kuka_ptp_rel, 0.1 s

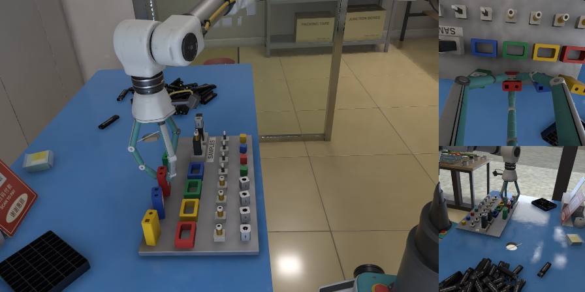R joints 98 23 -100 99 88 -80 3, 609 -9 69, 0 0 -100, 29 96 0, 23, tips 0 -17 199, 14 8 199, -18 10 200. Torso joints 247. Base. Camera 338 584 538, 20 -82 -54, -98 -20 -6

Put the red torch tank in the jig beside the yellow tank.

PTP_REL {A1 1.15, A2 -0.22, A3 1.06, A4 0.66, A5 1.22, A6 -1.30, A7 0.72}
GRIP(7.8)
